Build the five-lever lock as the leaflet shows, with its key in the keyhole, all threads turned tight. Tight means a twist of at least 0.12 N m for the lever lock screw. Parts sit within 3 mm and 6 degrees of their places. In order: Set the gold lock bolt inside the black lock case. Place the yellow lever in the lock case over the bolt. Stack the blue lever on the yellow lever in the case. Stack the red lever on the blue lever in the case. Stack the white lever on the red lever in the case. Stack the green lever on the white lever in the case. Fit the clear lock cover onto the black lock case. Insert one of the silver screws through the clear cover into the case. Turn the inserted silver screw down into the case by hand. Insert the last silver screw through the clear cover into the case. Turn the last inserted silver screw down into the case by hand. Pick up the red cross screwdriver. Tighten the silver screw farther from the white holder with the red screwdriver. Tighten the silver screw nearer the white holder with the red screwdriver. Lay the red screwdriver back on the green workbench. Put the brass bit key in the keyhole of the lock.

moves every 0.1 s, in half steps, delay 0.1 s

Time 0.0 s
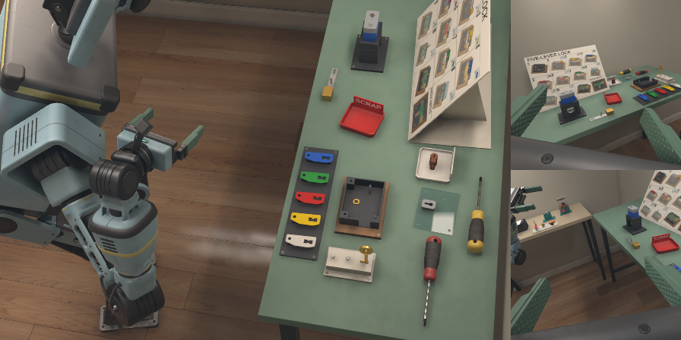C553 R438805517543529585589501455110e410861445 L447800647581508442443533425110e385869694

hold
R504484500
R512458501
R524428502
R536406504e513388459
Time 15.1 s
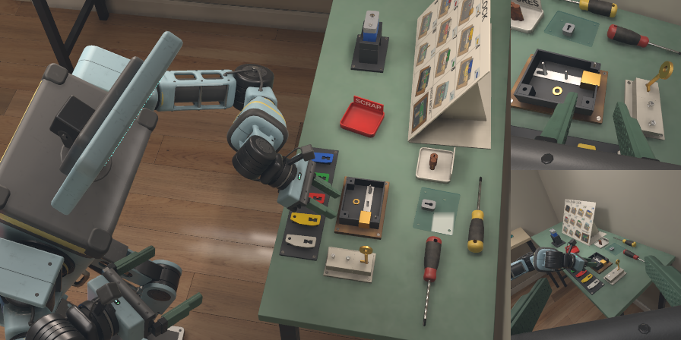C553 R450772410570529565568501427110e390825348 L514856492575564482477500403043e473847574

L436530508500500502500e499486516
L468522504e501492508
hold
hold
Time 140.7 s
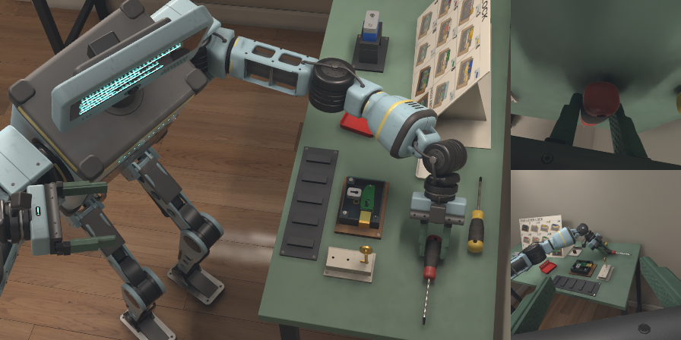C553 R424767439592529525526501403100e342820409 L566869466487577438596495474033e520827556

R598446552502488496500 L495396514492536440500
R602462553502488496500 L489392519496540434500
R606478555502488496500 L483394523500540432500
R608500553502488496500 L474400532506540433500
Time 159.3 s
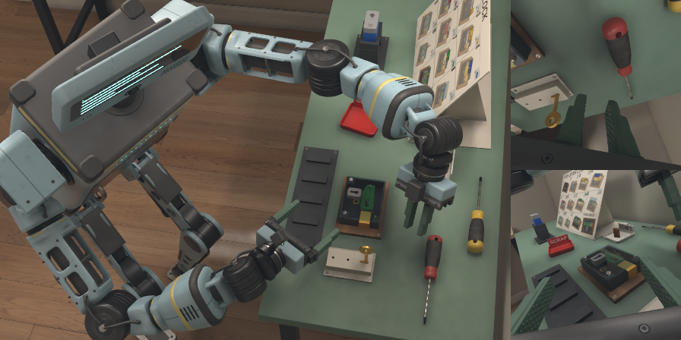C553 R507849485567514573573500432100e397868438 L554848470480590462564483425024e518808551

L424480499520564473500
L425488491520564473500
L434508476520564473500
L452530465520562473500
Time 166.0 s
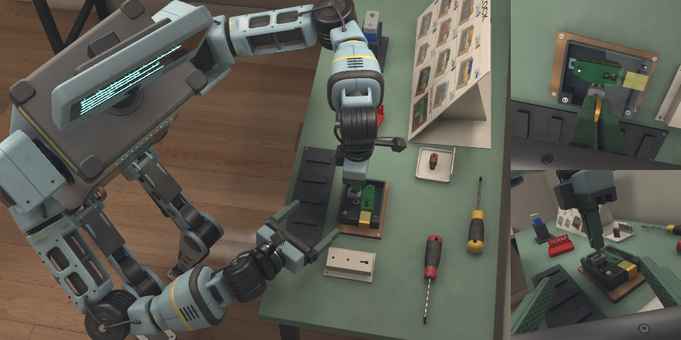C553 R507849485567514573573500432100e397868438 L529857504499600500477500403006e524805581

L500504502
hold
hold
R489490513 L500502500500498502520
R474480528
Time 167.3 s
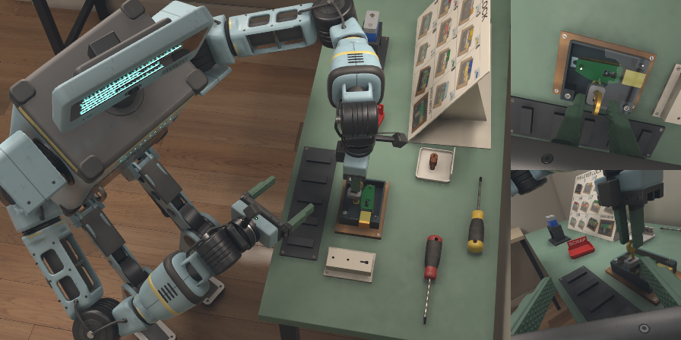C553 R495843497568514572573500432100e391869434 L528850505499600500478500402026e523800583

L426452569
L415478578500500500534
R500500500 L413500580e491502571
L419514576e488502565
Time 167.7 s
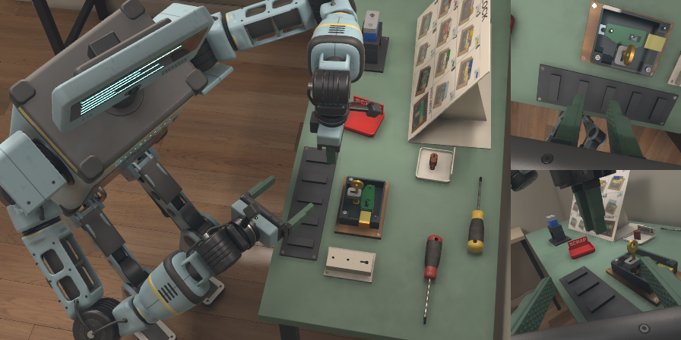C553 R494843497568514572573500432100e391869434 L515841518500600500478499403034e522799594

L441518554e493510545
L468516530e495508522
L487510511
hold
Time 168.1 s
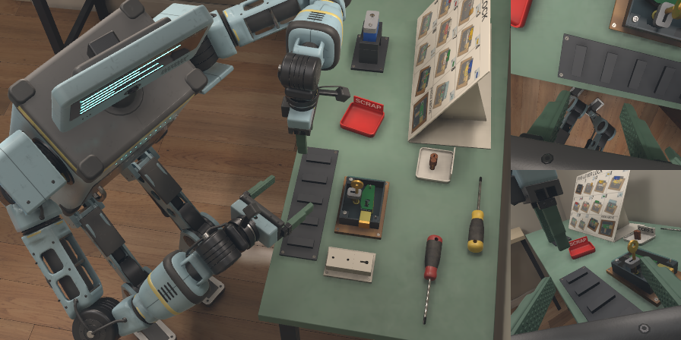C553 R494843497568514572573500432100e391869434 L502844530500600500478500403060e520800604

hold
hold
hold
hold
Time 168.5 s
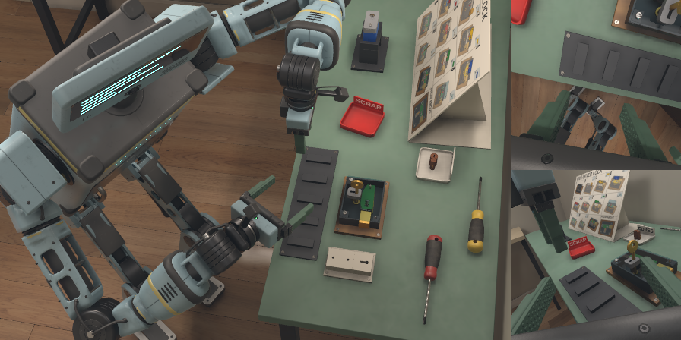C553 R494843497568514572573500432100e391869434 L502844530499600500478500403060e520800605

hold
hold
hold
hold
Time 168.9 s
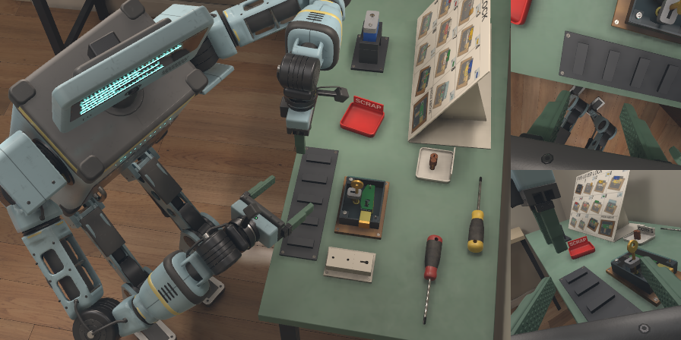C553 R494843497568514572573500432100e391869434 L502844530499600500478500403060e520800605

done
